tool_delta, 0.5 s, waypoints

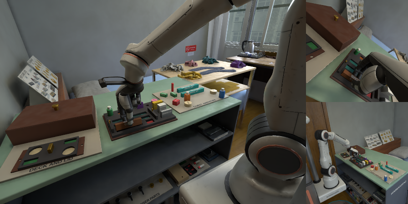R -125 364 573, 4 99 -10, -45 11 89, 11, tips 21 50 176, 33 82 178, 9 82 178, -14 60 79, -31 60 72. Base. Camera 419, -2 44 90, 100 5 0

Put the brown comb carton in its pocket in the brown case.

R496503506497499500489t501511497i499495498m500494498r500500500l501500500 B500500500
